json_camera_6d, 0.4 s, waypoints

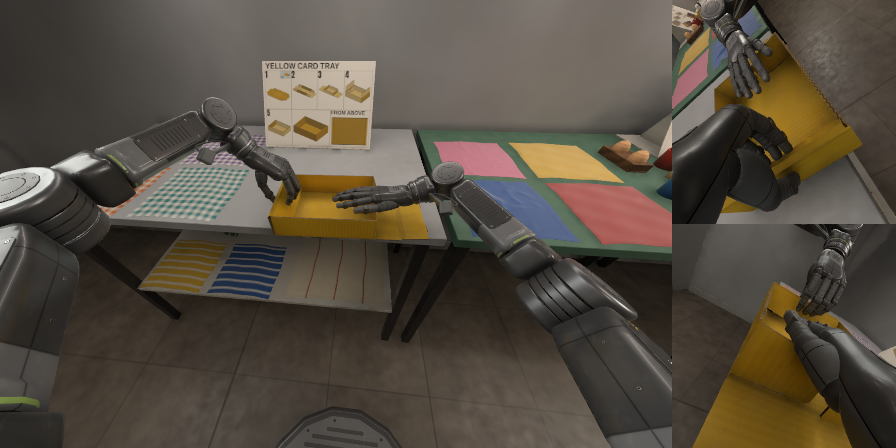R 82 -2 607, -46 69 56, -88 -42 -21, 28, tips 54 104 74, 26 140 101, 4 153 102, -18 145 97, -40 123 85. L -147 -65 593, 2 70 71, -100 -4 8, 22, tips 16 -32 123, 21 -68 125, 4 -69 125, -13 -66 122, -28 -67 109. Base. Head 6 36. Camera 1267, -2 -70 -71
{"right": {"position": [0.082, -0.002, 0.607], "rotation": [-0.085, 0.589, -0.803, -0.883, -0.419, -0.214], "gripper": 0.028, "thumb": [0.054, 0.104, 0.074], "index": [0.026, 0.140, 0.101], "middle": [0.004, 0.153, 0.102], "ring": [-0.018, 0.145, 0.097], "little": [-0.040, 0.123, 0.085]}, "left": {"position": [-0.147, -0.065, 0.593], "rotation": [-0.084, 0.710, -0.699, -0.996, -0.044, 0.076], "gripper": 0.022, "thumb": [0.016, -0.032, 0.123], "index": [0.021, -0.068, 0.125], "middle": [0.004, -0.069, 0.125], "ring": [-0.013, -0.066, 0.122], "little": [-0.028, -0.067, 0.109]}, "base": [0.000, 0.000, 0.000], "head": [0.106, 0.627]}

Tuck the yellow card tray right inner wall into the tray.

{"right": {"position": [0.082, 0.002, 0.610], "rotation": [-0.084, 0.586, -0.806, -0.883, -0.419, -0.212], "gripper": 0.029, "thumb": [0.055, 0.104, 0.075], "index": [0.027, 0.144, 0.096], "middle": [0.004, 0.153, 0.102], "ring": [-0.018, 0.145, 0.097], "little": [-0.040, 0.123, 0.085]}, "left": {"position": [-0.151, -0.062, 0.597], "rotation": [-0.083, 0.708, -0.701, -0.996, -0.047, 0.070], "gripper": 0.017, "thumb": [0.015, -0.034, 0.122], "index": [0.021, -0.065, 0.124], "middle": [0.004, -0.067, 0.124], "ring": [-0.013, -0.064, 0.122], "little": [-0.028, -0.067, 0.109]}, "base": [0.000, 0.000, 0.000], "head": [0.107, 0.627]}
